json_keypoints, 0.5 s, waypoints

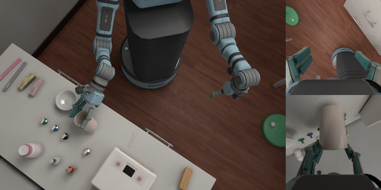R 550 -450 110, 67 -65 -36, 74 51 44, 67. L 552 212 37, 0 0 -100, 0 -100 0, 120. Camera 730 -217 1007, -25 5 -97, 20 98 0
{"right": {"points": [469.4, -372.5, 153.3, 517.7, -472.6, 90.7, 581.5, -428.2, 128.8]}, "left": {"points": [552.2, 211.9, 157.0, 552.2, 141.8, 37.0, 551.9, 281.8, 36.9]}}

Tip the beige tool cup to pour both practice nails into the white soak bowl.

{"right": {"points": [471.8, -361.0, 152.2, 546.7, -446.2, 100.4, 585.9, -391.8, 112.5]}, "left": {"points": [551.7, 212.0, 157.2, 551.9, 141.9, 37.2, 551.6, 281.9, 37.1]}}
